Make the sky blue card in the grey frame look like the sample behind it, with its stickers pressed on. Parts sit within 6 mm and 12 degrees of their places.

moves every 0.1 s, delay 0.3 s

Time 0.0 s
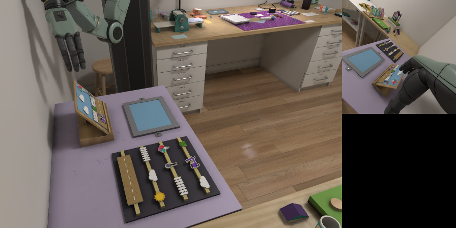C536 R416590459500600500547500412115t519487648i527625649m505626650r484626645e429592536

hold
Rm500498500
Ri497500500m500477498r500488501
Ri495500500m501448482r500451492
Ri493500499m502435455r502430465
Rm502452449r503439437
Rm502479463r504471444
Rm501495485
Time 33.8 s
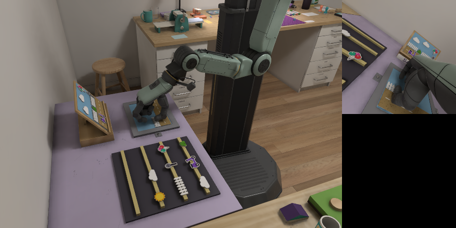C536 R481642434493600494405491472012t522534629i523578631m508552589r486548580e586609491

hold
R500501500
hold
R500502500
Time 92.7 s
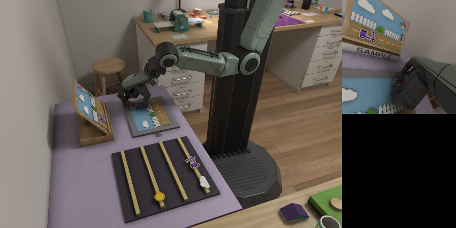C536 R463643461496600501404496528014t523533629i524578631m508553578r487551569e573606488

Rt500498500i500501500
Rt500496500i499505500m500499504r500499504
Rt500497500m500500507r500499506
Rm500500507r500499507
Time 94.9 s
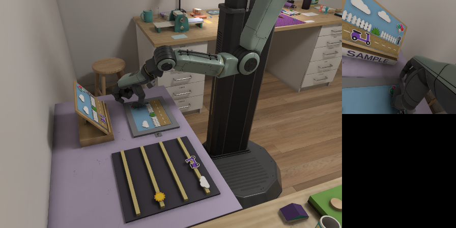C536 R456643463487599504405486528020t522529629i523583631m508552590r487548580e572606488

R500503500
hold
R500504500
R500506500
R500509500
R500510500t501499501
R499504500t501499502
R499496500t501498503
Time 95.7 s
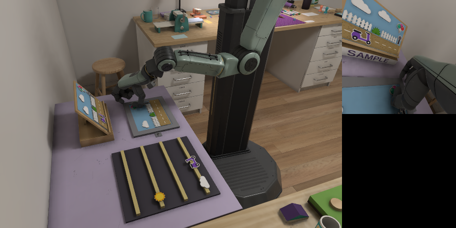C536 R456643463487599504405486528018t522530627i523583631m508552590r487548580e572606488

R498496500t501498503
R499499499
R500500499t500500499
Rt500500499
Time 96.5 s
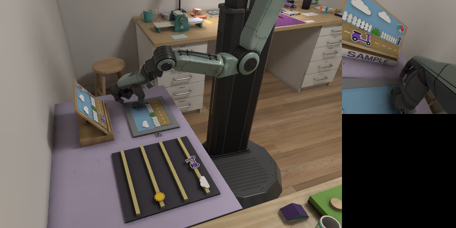C536 R456642462487599504405486528019t523529629i523583631m508552590r487548580e572605487

R501502500
R500503500t499500501
R500504500
R500506500
R500509501
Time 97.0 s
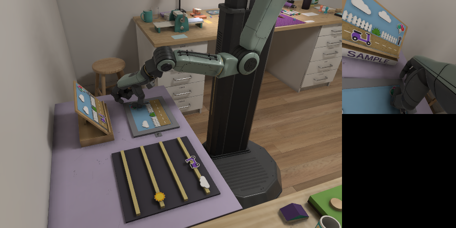C536 R456643462487599504405486528019t523530628i523583631m508552590r487548580e572605487

R500512501
R500512501
Rt501499503
Rt501498504
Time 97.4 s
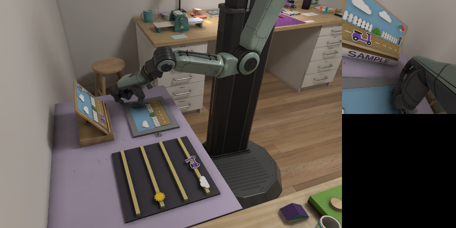C536 R456643462487599504405486528018t522530627i523583631m508552590r487548580e572605487

hold
R499509501t501497505
R499500501
R501490500t501499503i500498499
R506485491500498500500t501500500i500499499
R514484479500496500500t500504498i500497499m500500498r500500499
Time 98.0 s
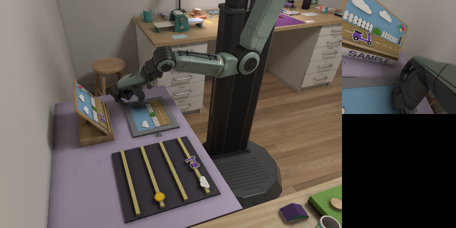C536 R456643462487599503405487528018t521531627i523583631m508552590r487548580e572605487

R522490467500495499500t500505497i500496499m500499496r500500496
R527496458500494498500t499503499i500498500m499500500r500500501
R528499454500494498500t500500499r500500501
R529501454500493498500t500498501i500500501
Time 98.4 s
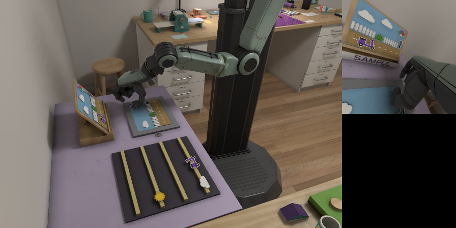C536 R459638458487599503404487525018t523531629i523582630m508552589r487548580e573606486

R530500454500493498500m500501501
R530500454500493498500t500501500i500497499m501500498r500500498
R529500454499493497500t500501500i500499500m501500500r500500501
R529501454499493497500m500500501r500500501
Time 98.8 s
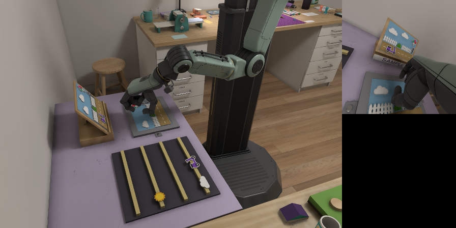C536 R471637439489599503402489516014t522533628i523580630m507552589r487548579e577606483

R529500454500494497500
R529500454500493498500i500501500
R529500454499493498500
R529500454499493497500
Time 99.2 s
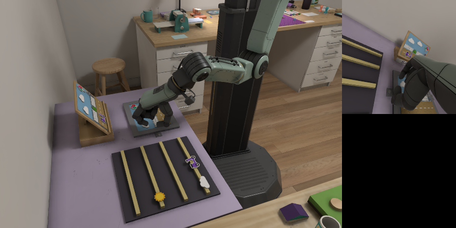C536 R485637419492600502400492506013t522533629i523578630m508552589r487548580e579606478

R529499454499493497500
R529500455499493497500
R529500454499493498500
R529500454499493498500
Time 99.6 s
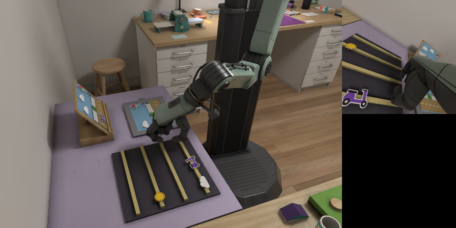C536 R498637398495600501400495496014t522533629i523579630m508552590r487548580e580604471

R529501454500493498500
R528503457500494497500
R521507467499495498500
R513511479499496499500
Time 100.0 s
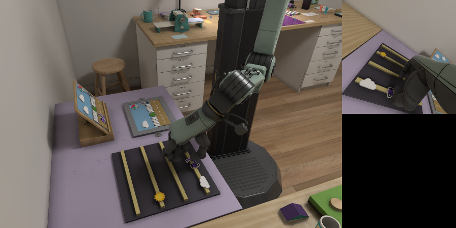C536 R512637378498600501401498485014t522533629i523579630m508552590r487548580e581601461

R506511491
R501508498
R500505501
hold
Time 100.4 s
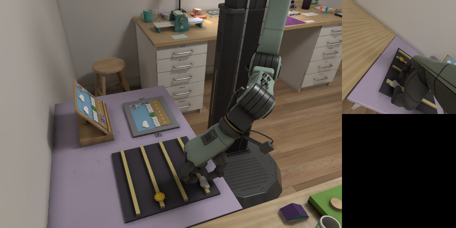C536 R521640364500600501403500478014t522533629i523579630m508552590r487548580e582597453

hold
hold
R500499500
Rt500502500i500498500
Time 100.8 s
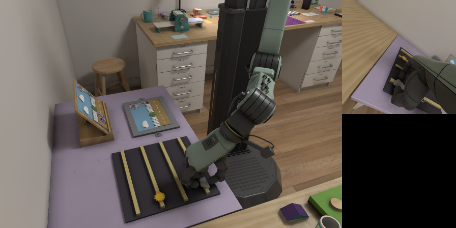C536 R522642363500600500403500477014t522533629i523579630m508552590r487548580e582598453

R500499500t500505500i500495500
hold
Ri501495500
Rt500499500i501495500
Rt500499499i500499499m500500499r500500499
Rt500502499i500497499m500499496r500500496
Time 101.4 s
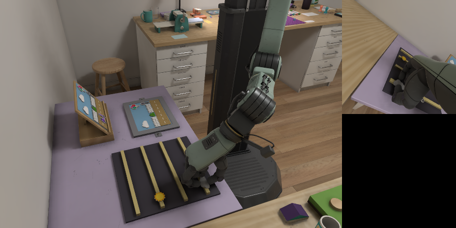C536 R522642363500600500403500477008t522537629i524575631m508552590r487548580e582598453

hold
Rt500503499m500500496r500500496
Rt500503499i500497499m500500496r500500497
Rt501504499i501496499m500500496r500500497
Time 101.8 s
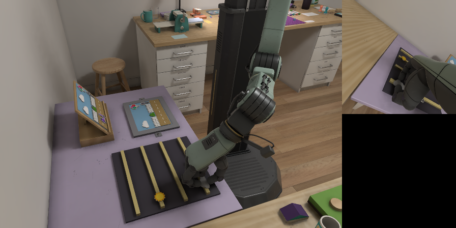C536 R522642363500600500403500477006t522537628i524572630m508552587r487549578e582598453

Rm500500496r500500497
R500500500m500500496r500501497
R500498500t500504498r500501497
R500496500m500501498
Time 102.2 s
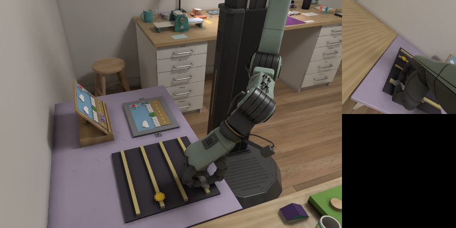C536 R522642363500600500403500477006t522537629i524572631m508552582r487549574e582598453

R500492500m500501498r500501498
R500490500
R500493500
hold
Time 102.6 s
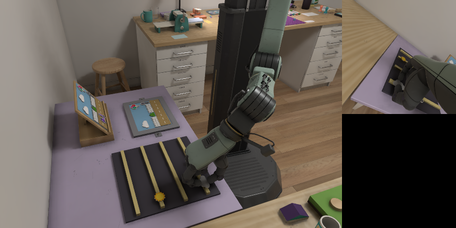C536 R522641363500600500403500477006t522537629i524572631m508552579r487550570e582598453

hold
R493497510
R486495522
R479496533
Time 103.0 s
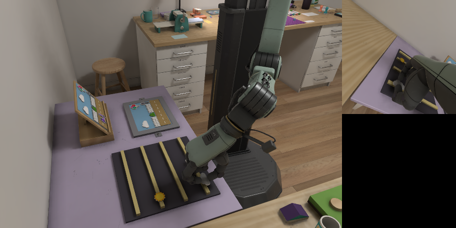C536 R522638363500600500403500477006t522537629i524572631m508553578r487550569e582597453

R475498539500500501500
R473500542
R473500542500500501500
R473500542
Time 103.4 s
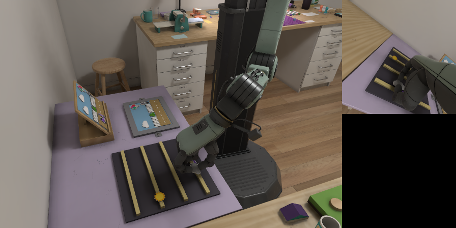C536 R515637374500600500403500477006t522537629i524572631m508553578r487550569e581600458

R473500542500501501500
R473500541500501502500
R473500541
R473500542500500501500
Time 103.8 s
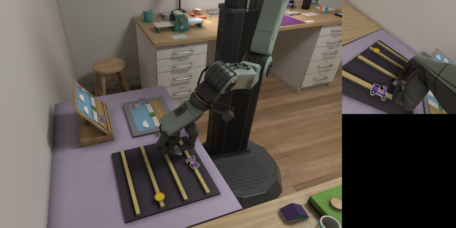C536 R502637392499600500403499477006t522537629i524572631m508553578r487550569e580604469

R473500542500500501500
R473500542
R473500541500500502500
R473500542
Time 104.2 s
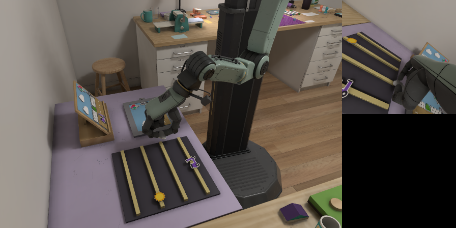C536 R490637410497600499403497478006t522537629i524572631m508553578r487550569e579606478

R473500542
R474503541500501501500
R475508538500501502500
R482513528
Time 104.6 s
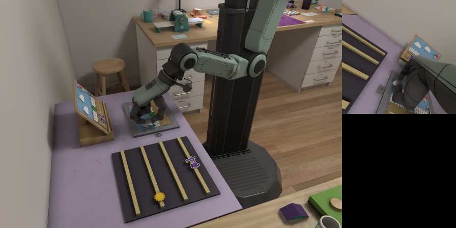C536 R477637429496600499403496477006t522537629i524572631m508553578r487550569e578606484

R490514516
R496509506
hold
R501500500
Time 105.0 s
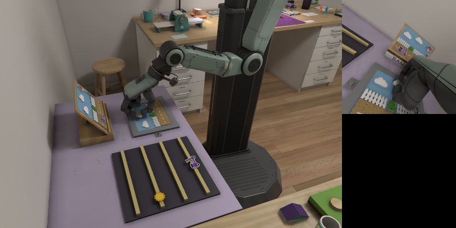C536 R468641443495600498403494478006t522537629i524572631m508553578r487550569e576606488

hold
R500500500
R499502500500499500500
R499504500500498500500t500502499
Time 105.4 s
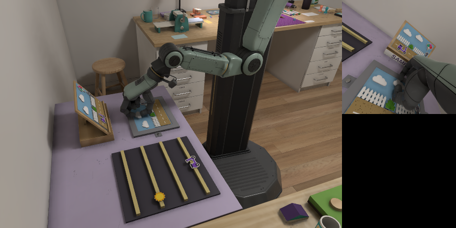C536 R467643444494600499403494478006t522537629i524572631m508553578r487550569e576607488

R500504500t500501500i500499500
Rt500499500i500501500
hold
Rt500499500i500502500
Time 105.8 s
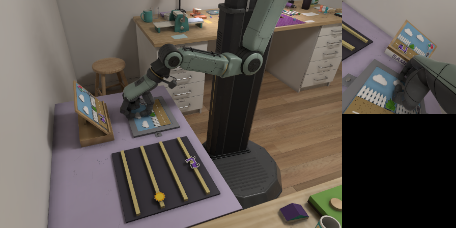C536 R467644443494600499403494477006t522537629i524572631m508553578r487550569e576607488

Rt500498500i500502500
Rt500496500i499504500
Ri499505500
Rt500498500
hold
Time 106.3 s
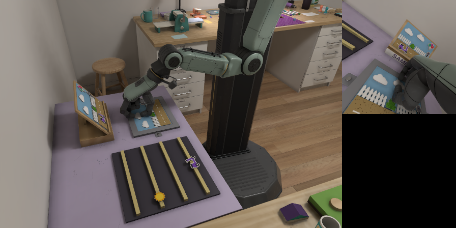C536 R467644443494600499403494477008t522536629i524574631m508553578r487550569e576607489

hold
hold
R500497500
R498494500500500501500
R491494499499500504500i500501500m500499504r500499503
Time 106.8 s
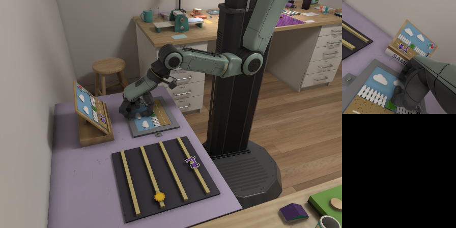C536 R467644443494600499403494477014t522533629i523578631m508553578r487550569e576607489

R484497499498500507500t500501500m500500507r500499506
R488501499499500506500m500499508r500499507
R496503500m500500507r500499507
Ri500499500m500500505
